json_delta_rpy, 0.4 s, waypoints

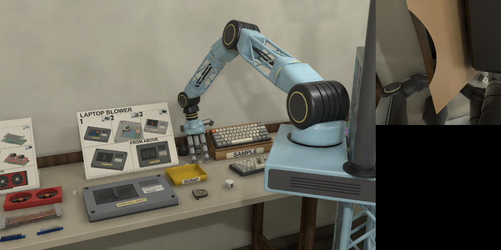R 610 -545 5, -16 3 -99, -42 90 9, 11, tips 0 -19 157, 30 115 165, 0 15 160, -30 116 164. Base. Camera 43 1181 744, 32 -90 -31, -94 -33 -2

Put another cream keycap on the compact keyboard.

{"arm": {"position": {"x": -7.1, "y": 1.9, "z": 49.5}, "rotation": {"roll": 0.0, "pitch": 0.0, "yaw": -1.0}, "grip": 0.06, "thumb": {"thumb_x": 0.0, "thumb_y": 0.6, "thumb_z": 0.2}, "index": {"index_x": 0.0, "index_y": -1.5, "index_z": 1.1}, "middle": {"middle_x": 0.0, "middle_y": -2.1, "middle_z": -0.8}, "ring": {"ring_x": 0.0, "ring_y": 0.1, "ring_z": 0.0}}}
